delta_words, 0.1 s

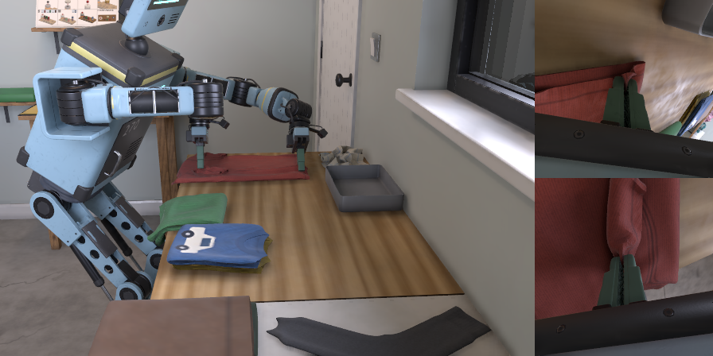R -221 572 1606, 2 93 -37, 6 -37 -93, 3. L 108 577 1586, 2 77 -64, 6 -64 -76, 3. Base. Camera 602, 0 36 93, 100 0 0

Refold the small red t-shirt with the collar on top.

R down 1 away 1 tipaway 0 open 15 L left 1 away 2 tipaway 0 open 5 B500500500
